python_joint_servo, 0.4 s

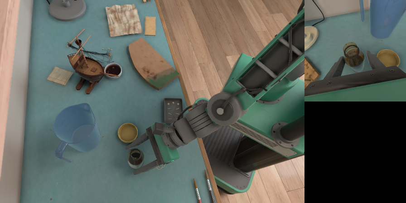R joints -69 4 27 115 14 -12 15, 327 474 55, 46 56 -68, 77 -63 0, 69. Torso joints 462. Camera 241 578 726, 19 -41 -89, -86 -51 5
arm.servo_j([-1.202, 0.071, 0.477, 2.011, 0.237, -0.205, 0.270])
arm.gripper.move(0.069)
torso.move(0.462)

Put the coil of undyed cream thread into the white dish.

arm.servo_j([-1.217, 0.021, 0.477, 2.061, 0.247, -0.202, 0.282])
